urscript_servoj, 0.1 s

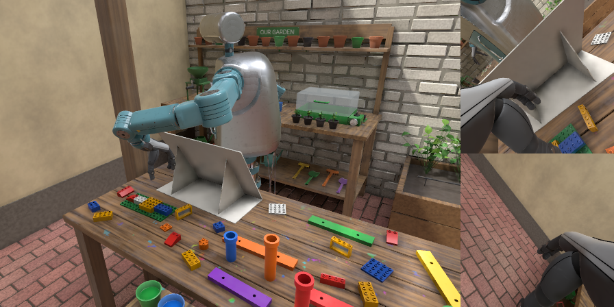R joints -49 19 92 120 87 -84 -29, 99 -581 215, 0 0 -100, 97 -26 0, 96, tips 15 -12 123, 21 106 124, 4 106 125. L joints 88 92 -93 104 122 -90 -110, 298 426 187, 0 0 -100, 49 87 0, 76, tips 15 -1 124, 24 -92 125, 6 -92 125. Torso joints 290. Base. Camera -1 1349 654, 6 -92 -40, -100 -5 -2
servoj([-0.8537, 0.3257, 1.6067, 2.0972, 1.5099, -1.4577, -0.4980]) # right
rq_move(0) # right
set_thumb([0.015, -0.012, 0.123]) # right
set_index([0.021, 0.106, 0.124]) # right
set_middle([0.004, 0.106, 0.125]) # right
servoj([1.5422, 1.5979, -1.6233, 1.8188, 2.1342, -1.5661, -1.9263]) # left
rq_move(52) # left
set_thumb([0.015, -0.001, 0.124]) # left
set_index([0.024, -0.092, 0.125]) # left
set_middle([0.006, -0.092, 0.125]) # left
set_torso([0.290])
set_base([0.000, 0.000, 0.0000])

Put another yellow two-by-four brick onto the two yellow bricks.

servoj([-0.8544, 0.3205, 1.6106, 2.1021, 1.5124, -1.4584, -0.4991]) # right
servoj([1.5412, 1.6021, -1.6245, 1.8180, 2.1349, -1.5653, -1.9326]) # left
rq_move(54) # left
set_thumb([0.015, -0.002, 0.124]) # left
set_base([-0.027, 0.017, 0.0156])
